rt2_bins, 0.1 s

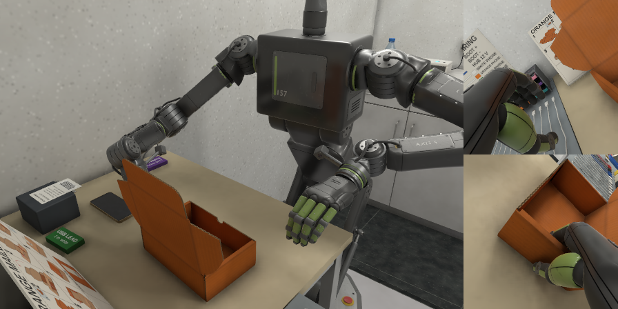R 508 -137 818, 0 0 -100, 0 100 0, 3, tips 16 51 123, 21 70 125, 4 69 124, -12 67 121, -28 69 109. L 459 224 941, 52 -10 -85, -83 16 -53, 52, tips 15 -14 124, 21 -80 125, 4 -81 125, -12 -81 122, -27 -83 109. Base. Camera 985 472 1402, -70 -56 -44, -62 79 -2

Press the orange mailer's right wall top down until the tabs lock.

0 129 128 128 127 127 133 255 128 128 128 128 128 128 128 128 128 128 128 128 128 128 128 128 128 128 128 128 128 117 128 128 128 128 128 128 128 128 128 128 128 128 128 128 128 128 128 128
